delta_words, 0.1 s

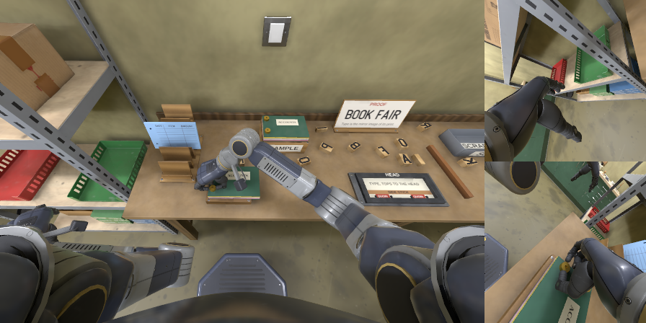R -102 573 270, 0 100 -1, -99 0 -16, 12, tips 19 29 106, 17 66 108, 6 45 69, -10 42 62, -22 40 56. L -542 543 124, -34 94 -6, 51 13 -85, 96, tips 15 12 123, 21 -106 124, 4 -106 125, -13 -107 122, -28 -104 102. Base. Head 0 56. Camera 628, 0 83 56, 100 0 0

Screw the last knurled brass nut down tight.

R away 1 tipaway 0 close 1t489501500i510498500m500500499l500500500 L right 0 B500500500
